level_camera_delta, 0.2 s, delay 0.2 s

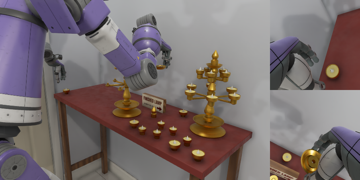R 122 194 1055, 0 100 0, 78 0 62, 54, tips 15 11 125, 24 80 125, 6 79 125, -10 41 60. L -457 332 1334, 1 100 4, -13 4 -99, 46, tips 15 -16 125, 24 -78 125, 6 -77 125, -10 -40 66. Base. Camera 431, 0 29 96, 100 -1 0

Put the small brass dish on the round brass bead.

R443416520500468500485t501505500i500498500m500498500r500500500 L500500500t500500500i500500500m500500500r500500499
